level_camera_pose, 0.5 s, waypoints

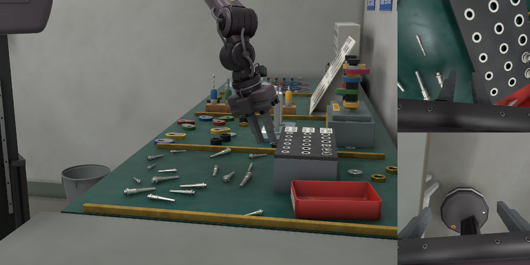R -489 307 808, 0 100 0, -99 0 -13, 110. L 158 298 1205, 34 94 0, 75 -26 -61, 25. Base. Camera 1311, 0 23 97, 100 1 0
R378577452500600500401500487110 L540575551534594500575474439025 B500500500

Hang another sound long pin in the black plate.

L530590555501599486592493461025
